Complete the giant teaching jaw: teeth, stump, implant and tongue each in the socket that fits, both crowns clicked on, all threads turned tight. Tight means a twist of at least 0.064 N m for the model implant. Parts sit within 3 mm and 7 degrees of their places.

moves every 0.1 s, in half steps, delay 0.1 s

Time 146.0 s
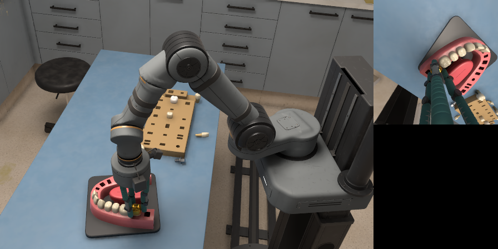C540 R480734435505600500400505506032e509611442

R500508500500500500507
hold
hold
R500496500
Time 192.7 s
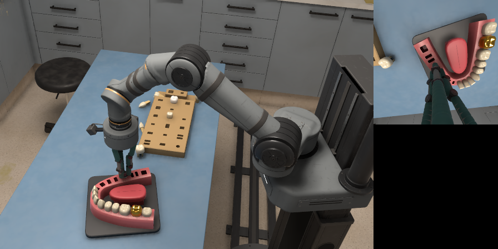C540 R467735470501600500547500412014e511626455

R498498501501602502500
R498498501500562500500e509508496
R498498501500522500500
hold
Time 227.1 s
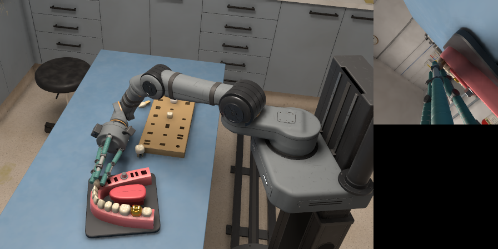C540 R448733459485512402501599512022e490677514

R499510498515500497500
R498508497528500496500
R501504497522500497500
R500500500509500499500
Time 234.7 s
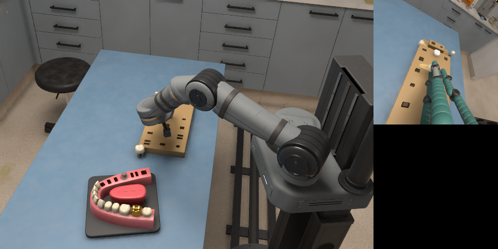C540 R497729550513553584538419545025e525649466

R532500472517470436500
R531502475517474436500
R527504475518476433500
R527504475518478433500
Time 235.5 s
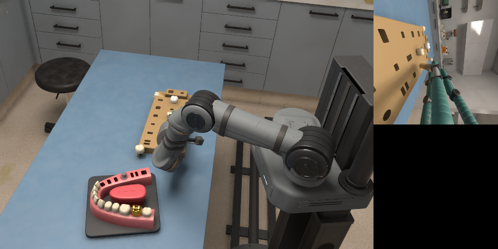C540 R509730539511518598437425521025e522662458

R510510493512496456500
R505510497509498467500
R501506497505498482500e502524496
hold
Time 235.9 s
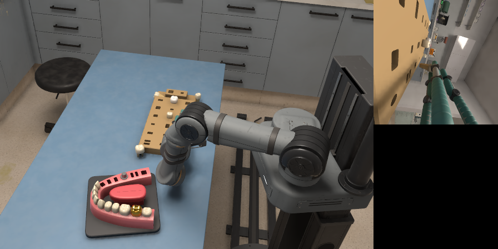C540 R511732537510505599415449512025e518670458

hold
hold
R501508502499498498500
R502516503
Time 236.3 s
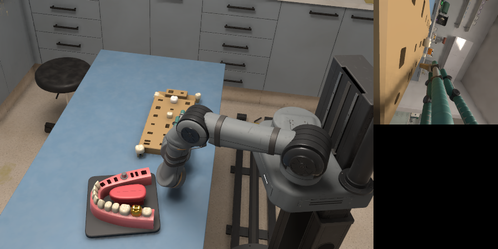C540 R512732537510504599414451511025e519672457

R504518502499498498500
R501516502
R500514500
R498512501497500499500
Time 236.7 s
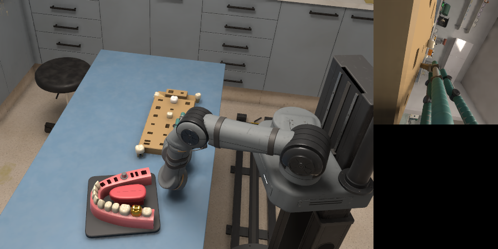C540 R512735537509505600413452510025e519674458

R499510503484500501500
R501510504471500503500
R502510503463500503500
R502510503462502504500
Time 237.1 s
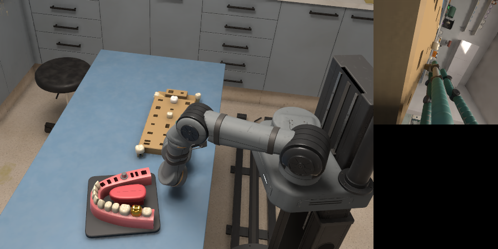C540 R512738538509515598413453515025e520669459

R501508504462502504500
R501504504463500503500
R501502502477500501500
hold
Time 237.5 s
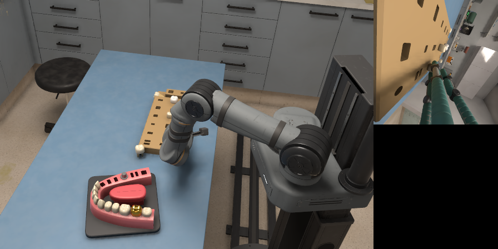C540 R512740539509541591414456528025e523652463

hold
R500500500500500500507
hold
hold
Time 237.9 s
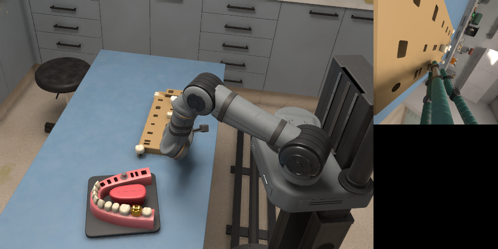C540 R512740539509545589415457530025e523650464

hold
R499498498
R498492487
R497486473498500501506
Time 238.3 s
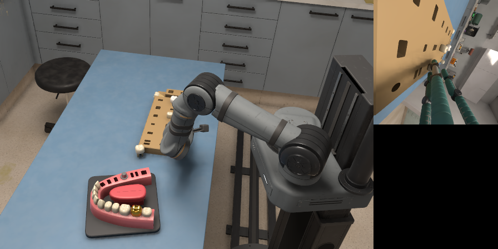C540 R512740539509545589415457530032e523650464

R498488479487502502500
R499492496475502502500
R500494507464502504500e527432526
R502494511457502504500
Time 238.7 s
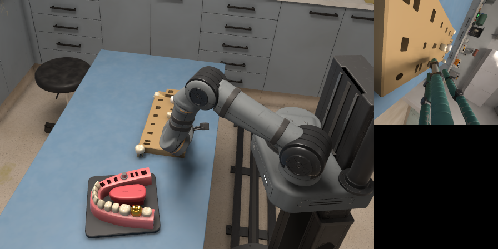C540 R512737535509553585415459534038e524643462

R502492511456502505500
R501494512454502507500
R501496512454502507500
R500498514456500505500
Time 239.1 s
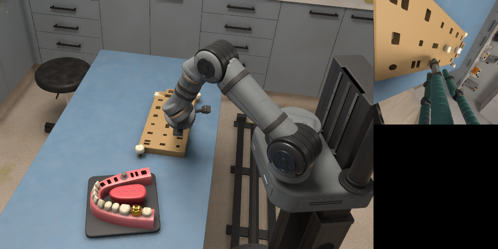C540 R512736537507577564418469547038e529627471

R499498513460500505500
R499500513462502504500
R501500512464502504500e486458591
R502502513467502505500e493468591
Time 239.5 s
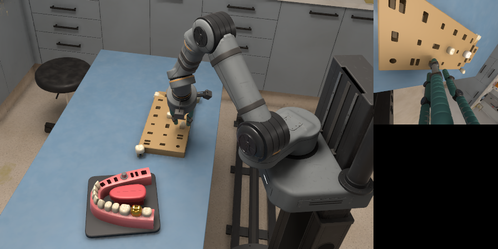C540 R511735539505592539419481555038e526615486

R501502509469500504500e494476593
R502502506473500503500e498474590
R503504505478500503500
R504504502485500503500
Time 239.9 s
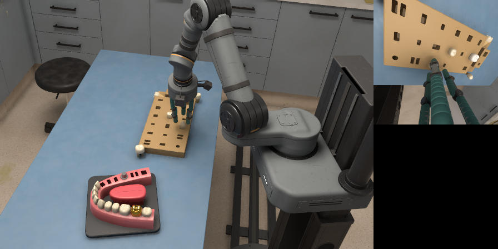C540 R511734541503598519420491559038e525609504

hold
R502502496498500501500
hold
hold
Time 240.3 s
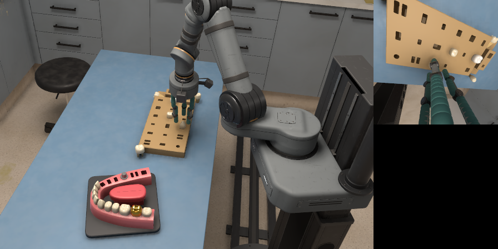C540 R512735541502599514420494560038e525608510

R503522505498502501500
R504538507
R502532506
R499516503501500502485
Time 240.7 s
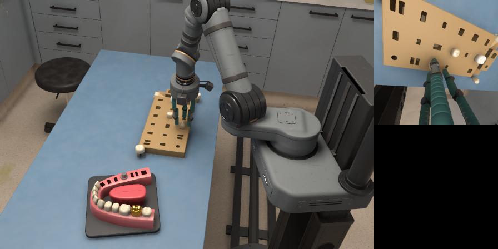C540 R512739542502599513421494561038e524611513

hold
R500500500
hold
hold
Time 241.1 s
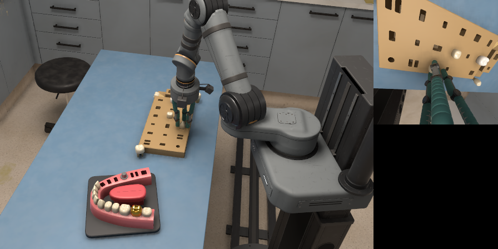C540 R512741542501599513421493561027e524613514

hold
R500496500500500500495
R500474500
R498452497500502500500
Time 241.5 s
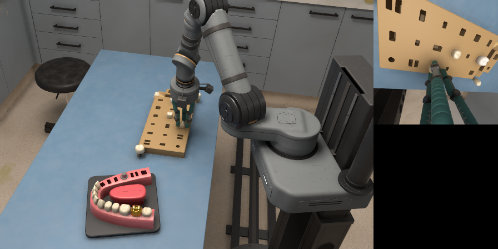C540 R512740542501599513421493561026e524612514

R484448477499510498500
R466456453499518498500
R444466427499522498500
R433474410498522501500
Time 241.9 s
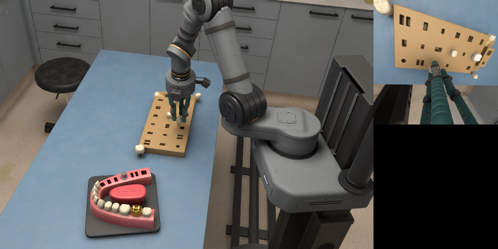C540 R507730536503599513427494568026e525606505

R429480403498522501500
R430486405498522501500
R428490406498520501500
R426492403498520501500
